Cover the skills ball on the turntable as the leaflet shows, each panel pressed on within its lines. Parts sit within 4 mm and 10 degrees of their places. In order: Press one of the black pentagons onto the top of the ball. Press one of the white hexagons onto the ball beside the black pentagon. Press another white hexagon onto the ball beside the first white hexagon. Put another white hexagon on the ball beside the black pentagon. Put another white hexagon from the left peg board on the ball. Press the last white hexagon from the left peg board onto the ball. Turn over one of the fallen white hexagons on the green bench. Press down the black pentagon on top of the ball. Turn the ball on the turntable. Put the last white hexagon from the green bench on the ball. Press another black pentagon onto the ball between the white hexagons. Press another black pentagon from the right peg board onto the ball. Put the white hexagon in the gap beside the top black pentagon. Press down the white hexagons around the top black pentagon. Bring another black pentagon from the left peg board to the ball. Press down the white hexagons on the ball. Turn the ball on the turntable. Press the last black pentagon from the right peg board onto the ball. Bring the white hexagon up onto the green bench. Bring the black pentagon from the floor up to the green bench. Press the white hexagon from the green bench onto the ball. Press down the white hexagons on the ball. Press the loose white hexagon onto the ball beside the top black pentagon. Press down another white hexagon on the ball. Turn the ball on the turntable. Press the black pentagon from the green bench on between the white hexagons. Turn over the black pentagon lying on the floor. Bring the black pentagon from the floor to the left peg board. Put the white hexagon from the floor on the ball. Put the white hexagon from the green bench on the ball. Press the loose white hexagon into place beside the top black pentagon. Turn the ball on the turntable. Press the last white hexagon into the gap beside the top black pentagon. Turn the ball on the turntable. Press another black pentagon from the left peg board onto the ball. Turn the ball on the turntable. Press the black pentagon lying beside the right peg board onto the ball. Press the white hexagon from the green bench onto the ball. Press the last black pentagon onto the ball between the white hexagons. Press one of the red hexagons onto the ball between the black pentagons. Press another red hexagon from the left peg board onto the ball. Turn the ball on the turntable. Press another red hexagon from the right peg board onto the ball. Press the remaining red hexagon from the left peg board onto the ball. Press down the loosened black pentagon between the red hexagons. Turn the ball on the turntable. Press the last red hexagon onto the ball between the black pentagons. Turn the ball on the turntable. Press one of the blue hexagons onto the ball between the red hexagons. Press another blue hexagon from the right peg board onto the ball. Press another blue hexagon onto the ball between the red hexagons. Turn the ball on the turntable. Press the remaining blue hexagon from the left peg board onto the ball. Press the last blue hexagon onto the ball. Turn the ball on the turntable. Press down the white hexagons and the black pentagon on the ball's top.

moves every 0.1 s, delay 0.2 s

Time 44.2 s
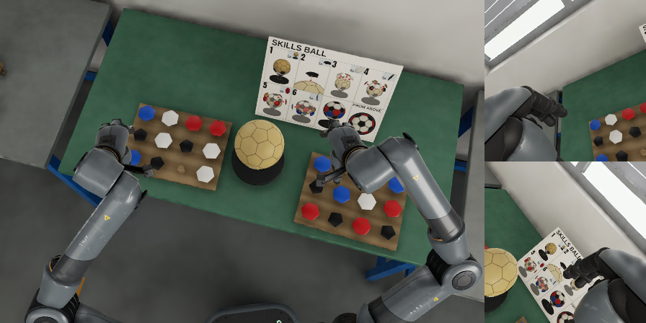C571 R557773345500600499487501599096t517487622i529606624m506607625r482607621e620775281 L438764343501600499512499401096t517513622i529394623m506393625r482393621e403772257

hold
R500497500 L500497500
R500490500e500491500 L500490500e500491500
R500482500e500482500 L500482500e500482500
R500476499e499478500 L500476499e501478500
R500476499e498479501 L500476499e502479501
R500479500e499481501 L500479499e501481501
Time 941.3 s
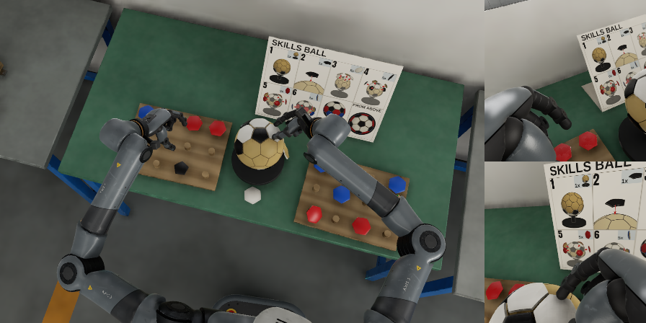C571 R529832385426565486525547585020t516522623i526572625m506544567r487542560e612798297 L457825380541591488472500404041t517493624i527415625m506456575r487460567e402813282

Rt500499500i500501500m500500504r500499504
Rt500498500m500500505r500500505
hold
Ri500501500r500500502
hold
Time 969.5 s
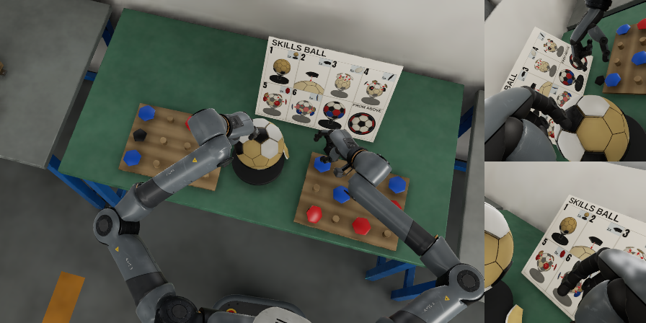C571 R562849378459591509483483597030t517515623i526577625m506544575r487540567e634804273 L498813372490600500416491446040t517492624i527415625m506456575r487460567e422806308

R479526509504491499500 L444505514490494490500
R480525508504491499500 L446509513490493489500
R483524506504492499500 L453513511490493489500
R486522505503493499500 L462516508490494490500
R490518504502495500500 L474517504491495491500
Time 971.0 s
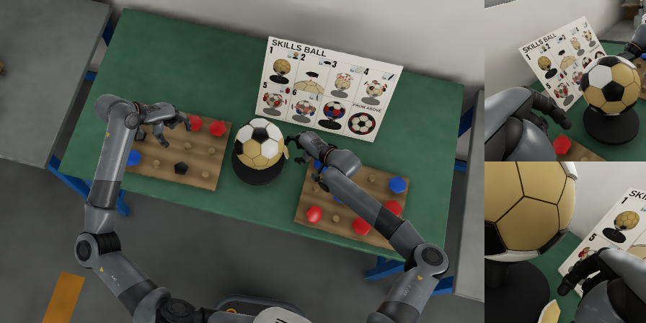C571 R545873385459591507459474587030t517515623i526577625m506544575r487540567e620815286 L457825380529591469428500431040t517493623i527415625m506456575r487460567e411812296

R489503494
R490506497 L500500500
R493508499
R496509499
R499508499
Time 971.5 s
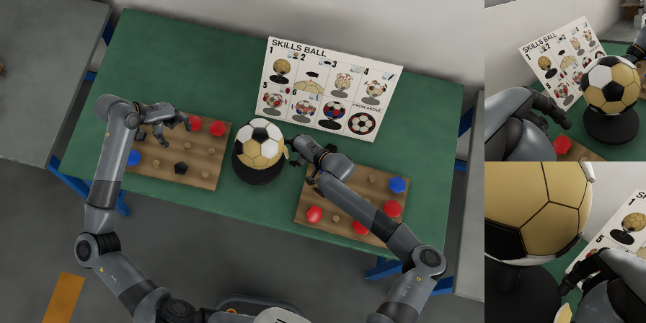C571 R540874383459591507459474587030t517515623i526577625m506544575r487540567e619818286 L457825380529591469428500431040t517493623i527415625m506456575r487460567e412812296

R501506500
hold
hold
hold
hold
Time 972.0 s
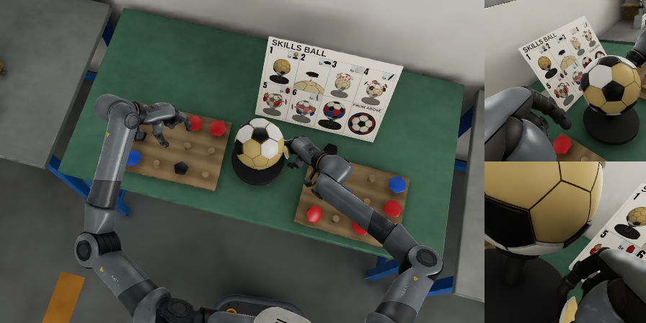C571 R539878382459591507459474587030t517515623i526577625m506544575r487540567e618820286 L457825380529591469428500431040t517493623i527415625m506456575r487460567e412812296

R500501500
R500502500
R500502500
R500502500
R500502499
R500502499
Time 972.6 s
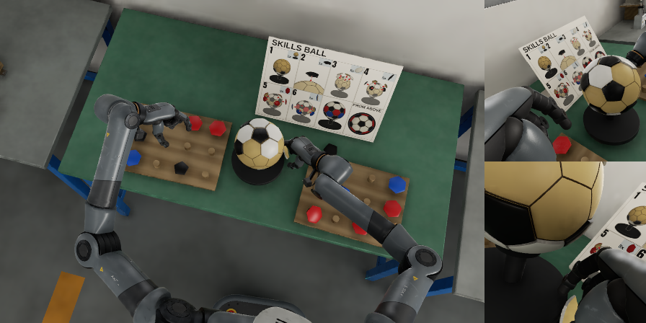C571 R539879383459591507459474587030t517515623i526577625m506544575r487540567e618820286 L457825380529591469428500431040t517493623i527415625m506456575r487460567e412812296

hold
hold
R501500501
R503500501
R503500500
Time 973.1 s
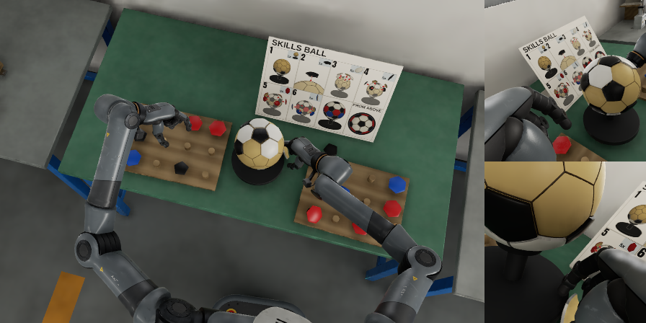C571 R539879382459591507459474587030t517515623i526577625m506544575r487540567e618821286 L456825380529591469428500431040t517493623i527415625m506456575r487460567e412812296

R503500500
R504499500
R505498501
R505499501
R506499501
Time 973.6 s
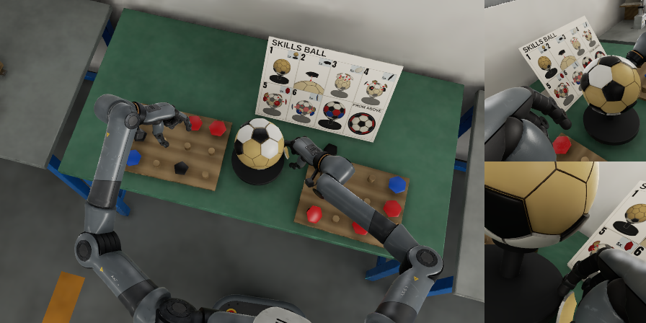C571 R541879383458591507459474587030t517515623i526577625m506544575r487540567e619820285 L456825380529591469428500431040t517493623i527415625m506456575r487460567e412812296

R507499501e503492501
R506499501
R505500501
R505500501
R505500501
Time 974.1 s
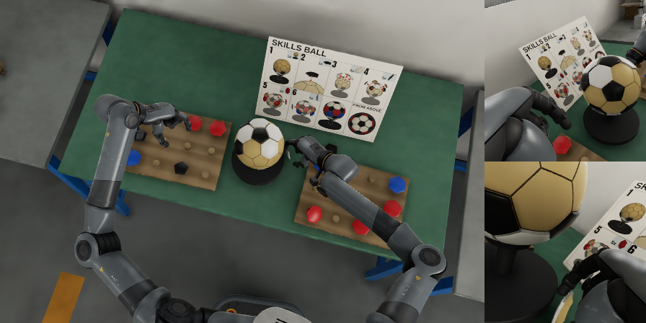C571 R544879383458591507459474587030t517515623i526577625m506544575r487540567e620817286 L457825380529591469428500431040t517493623i527415625m506456575r487460567e412812296

R505500500
R505501500
R504501501
R504500501
R504500500
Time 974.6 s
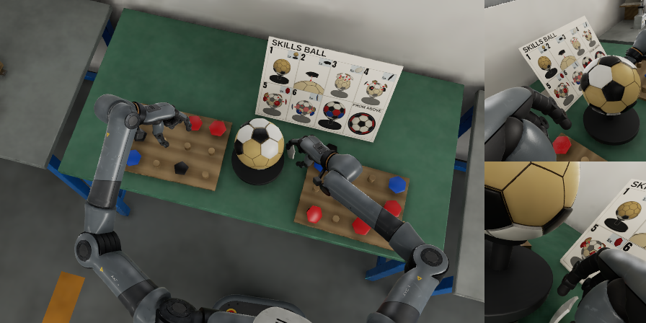C571 R547879384459591507459474587030t517515623i526577625m506544575r487540567e621816286 L457825380529591469428500431040t517493623i527415625m506456575r487460567e412812296

R503496500
R501490500
R502483500
R503481500
R502487501
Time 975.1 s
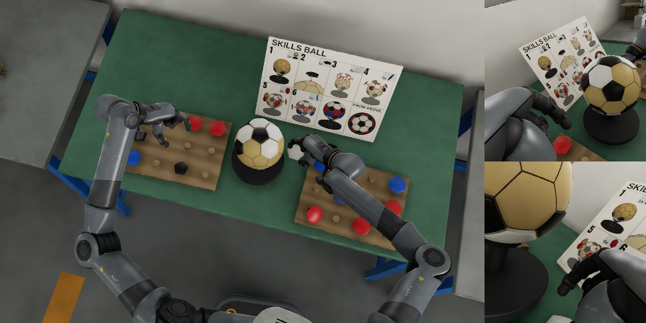C571 R548876384459591507459474587030t517515623i526577625m506544575r487540567e621814285 L457825380529591469428500431040t517493623i527415625m506456575r487460567e412812296

R501495500
hold
R500500500
Rt500503500i500497500
R501500501499500500500t500501500i500498500m500500499r500500499
R502501503497499499500t500501500i500498500
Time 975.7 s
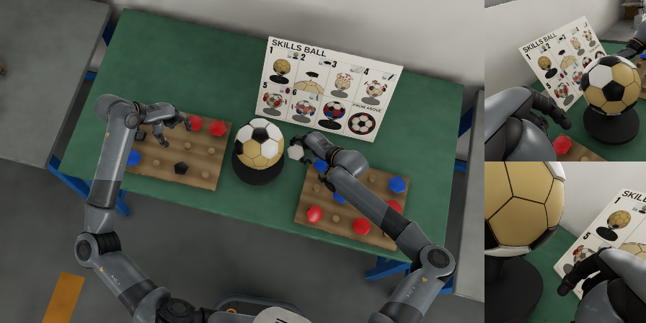C571 R549872384459591507459474587030t517515623i526577625m506544575r487540567e623812285 L457825380529591469428500431040t517493623i527415625m506456575r487460567e412812296

R504502506495499499500i500499500
R506503509493499499500t500501500i500498499e489494513
R509506515490498498500t500502500i500499500m500500501
R511509519488497498500t500501500i500499500m500500501
R509512517488497499500i500499500m500500499
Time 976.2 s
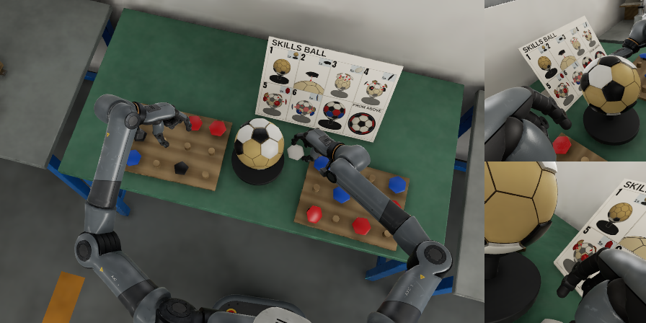C571 R551873387460591500457481588027t517516623i526574625m506544574r487540566e620810288 L457825380529591469428500431040t517493623i527415625m506456575r487460567e412812296

R506512514490498498500t500501500i500501500m500501500r500500501
R502511509492499498500i500501500m500500501
R500510504493499498500m500500501
R498509500496499499500
R498508499498499499500
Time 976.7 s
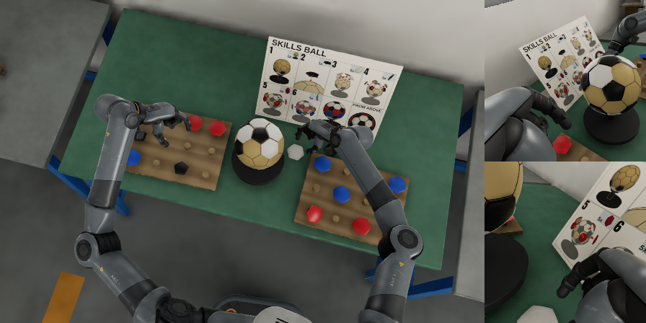C571 R555879394462590480453500588025t517518623i526574625m506544575r487540567e603813299 L456825380529591469428500431040t517493623i527415625m506456575r487460567e411812296

hold
hold
R500500500
hold
R499500500
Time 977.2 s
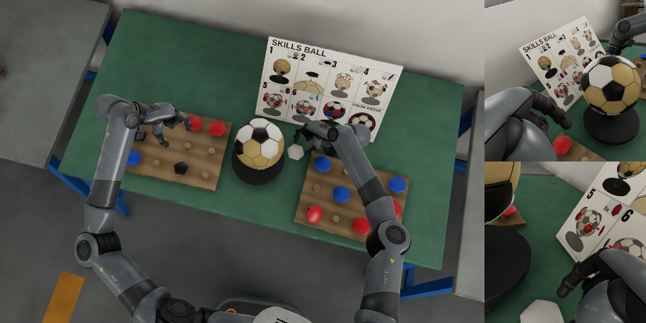C571 R554882394464590475452505587025t517518623i526574625m506544575r487540567e597814301 L456825380529591469428500431040t517493623i527415625m506456575r487460567e412812296

R495503498500501499500
R490505495
R490507494500500499500
R491507496500500498500
R495507497
R498506499
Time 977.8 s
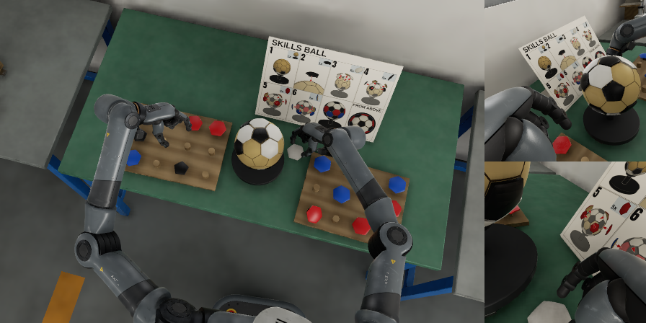C571 R551884392465590476452505588025t517518623i526574625m506544575r487540567e598814300 L457825380529591469428500431040t517493623i527415625m506456575r487460567e412812296

R500504500
hold
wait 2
R501500500
R501501500
R500502500
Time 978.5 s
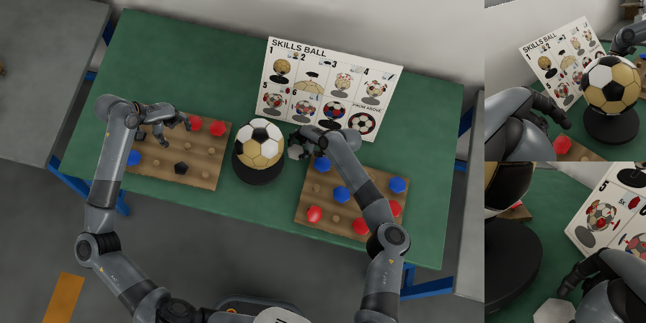C571 R550887392466591476453506588025t517518623i526574625m506544575r487540567e597815300 L456825380529591469428500431040t517493623i527415625m506456575r487460567e412812296

R499502500
R500502500
hold
R500501500
R500502500
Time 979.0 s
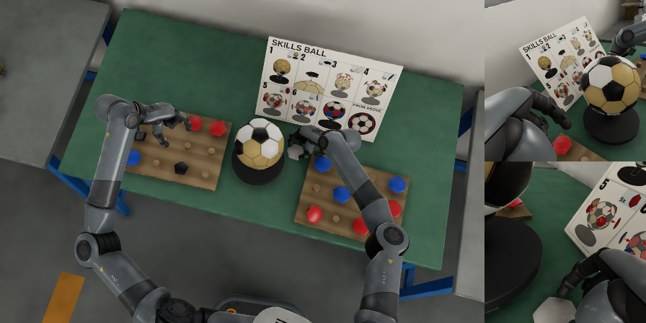C571 R550888392466591476453506588025t517518623i526574625m506544575r487540567e597816300 L456825380529591469428500431040t517493623i527415625m506456575r487460567e412812296

R500502499
R500502499
R500502500
R500500500
hold
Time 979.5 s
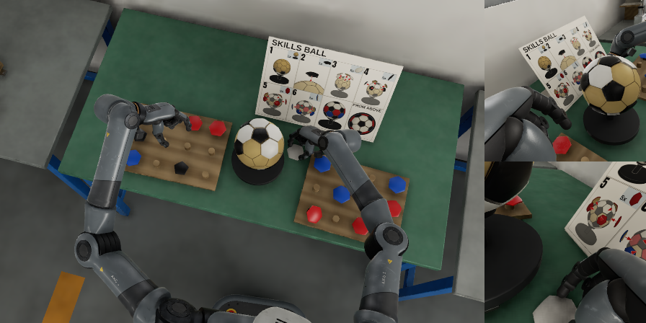C571 R550889392466591476453506588025t517518623i526574625m506544575r487540567e596816300 L456825380529591469428500431040t517493623i527415625m506456575r487460567e412812296

hold
hold
Rt499501500
hold
hold
R500501500
R500503500
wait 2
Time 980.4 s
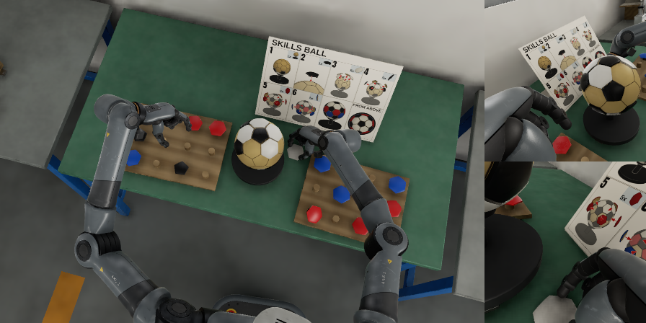C571 R550888392466591476453506588024t517518623i526574625m506544575r487540567e596816300 L456825380529591469428500431040t517493623i527415625m506456575r487460567e412812296

hold
Rt500504500i500496500
Ri500495499m500500499r500500499
Rt501512498i499489498m500500497r500500497
Rt501519496i498482495
Rt501519496i499483496m500500497r500500497
Rm500500497r500500497
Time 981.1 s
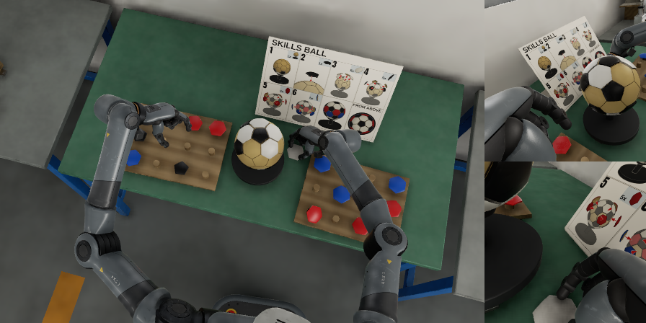C571 R550889392466591476453506588021t517521623i526571624m506544573r487540565e596816300 L456825380529591469428500431040t517493623i527415625m506456575r487460567e412812296

Rm500500497r500500497
Rm500500497r500500497
Rm500500497r500500497
hold
R501501500t501517497i499485496m500500497r500501497
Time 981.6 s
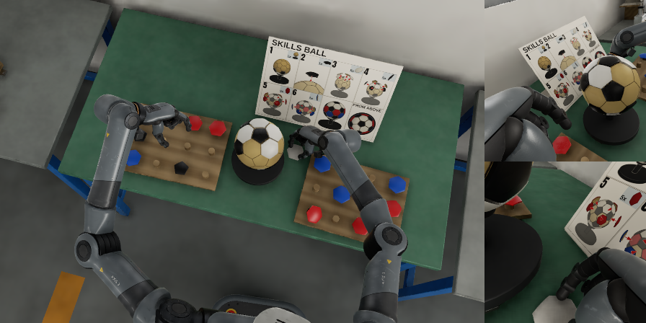C571 R550888392466591476453506588020t517521623i526571625m506544569r487540561e596816300 L456825380529591469428500431040t517493623i527415625m506456575r487460567e412812296

R501498500t501516497i499486496m500500497
R501495500m500500497
R501491499t502511498i499490498m500501497r500501499
R502486498t502505499i500495499
R504480496t502504499i500497499m500501500r500501500
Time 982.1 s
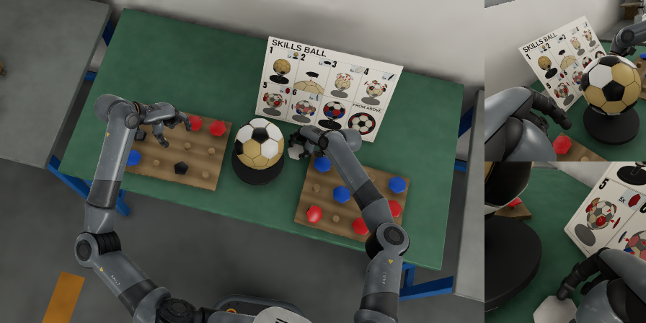C571 R550887392466591476453506588020t515521623i526571625m506544565r487541557e597816300 L456825380529591469428500431040t517493623i527415625m506456575r487460567e412812296

R506474493m500499502r500500501
R508469491i500496499m500499503r500500502
R510465488t501508499i499492499m500500501r500500501
R510465486t501512498i499488498e527480488
R509468485t502514497i499486496m500501498r500501499e523479490
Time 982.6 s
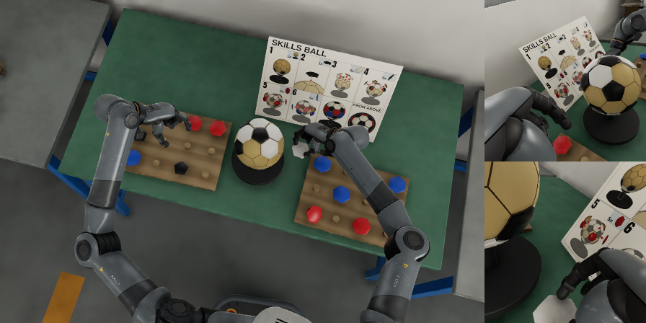C571 R553874388466591476453506588020t516521623i526571625m506544565r487542558e608811297 L456825380529591469428500431040t517493623i527415625m506456575r487460567e412812296

R508473487t502515497i499485496r500501498
R506481490t502514497i499486496
R503489494i499487496
R501495498t502510498i499491498
Rt502505499i500495499
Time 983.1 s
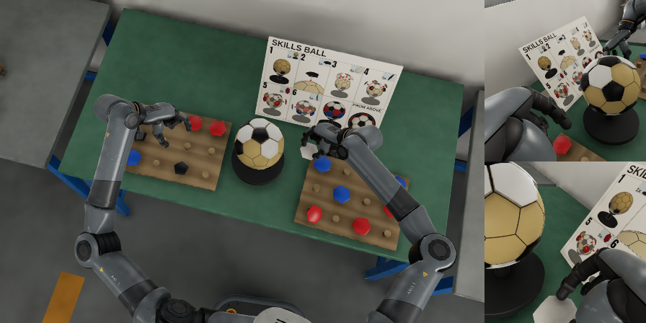C571 R557860382466591476453506588020t515521623i526571625m506545564r486543557e620802291 L457825380529591469428500431040t517493623i527415625m506456575r487460567e412812296

Ri500496499
Ri500495499m500499501r500499501
Rt501506499i499494499 L502499500t500503500i500497500
Rt501507499 L506498500501501501500t500509500i501491500
Rm500500499 L513496500503502502500t500513500i501487500
